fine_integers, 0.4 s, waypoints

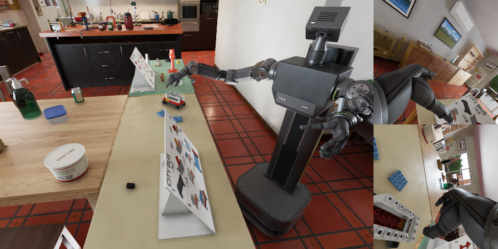R 397 -714 917, 10 -57 -81, 98 -5 16, 36, tips 12 6 104, 13 73 105, 5 36 62, -8 34 55, -18 33 50. L 515 232 1096, 81 -55 -23, -56 -83 1, 81, tips 13 10 103, 18 -89 104, 3 -89 105, -11 -90 102, -24 -88 86. Base. Camera 1058 364 1425, -49 -67 -55, -80 60 -1
39721,-71387,91705,19175,17236,-4343,3620,1228,600,10443,1250,7321,10533,510,3639,6243,-809,3373,5534,-1809,3300,4965,51529,23193,109555,21162,-6431,16717,8060,1263,1029,10332,1775,-8899,10427,335,-8948,10526,-1057,-9013,10209,-2367,-8785,8576,0,0,0

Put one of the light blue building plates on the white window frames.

43135,-68893,91293,23846,13886,-1334,3590,1233,587,10442,1239,7351,10537,508,3638,6232,-810,3374,5545,-1794,3310,4899,51521,23177,109564,21158,-6431,16713,8060,1263,1028,10332,1775,-8898,10428,335,-8947,10526,-1057,-9014,10208,-2367,-8784,8576,19,-6,0
